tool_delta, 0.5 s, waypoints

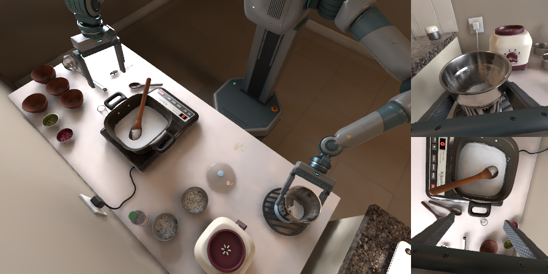R -362 594 564, -11 99 -13, -65 -17 -74, 122. L 317 760 102, -48 42 -77, -85 0 53, 101. Camera 867, 1 89 46, 100 -1 0

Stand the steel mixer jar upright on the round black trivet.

R500500500500500500500 L500500500500501501527
